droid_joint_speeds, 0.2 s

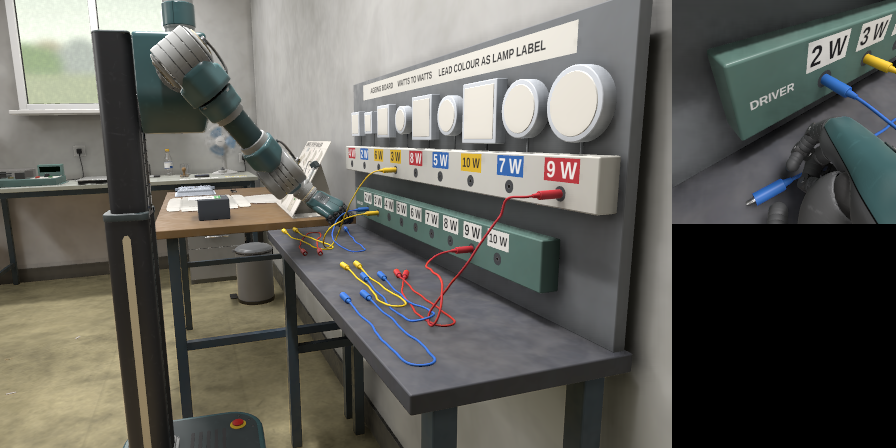R joints 39 -13 -85 68 -12 -91 147, 494 237 808, 46 36 -81, 61 -79 -1, 19, tips 17 23 106, 17 70 108, 6 43 74, -10 40 66, -22 39 60. Torso joints 752. Base. Camera 124 -1269 1085, 22 96 -18, 97 -23 -3

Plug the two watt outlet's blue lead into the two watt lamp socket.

[0.05, 0.00, 0.08, 0.02, 0.13, -0.10, -0.19, 0.88, 0.000, 0.004, 0.000, 0.004, -0.013, -0.003, 0.000, 0.000, 0.000, 0.000, 0.000, 0.000, 0.000, 0.000, 0.000, 0.000, 0.000, 0.000, 0.00]
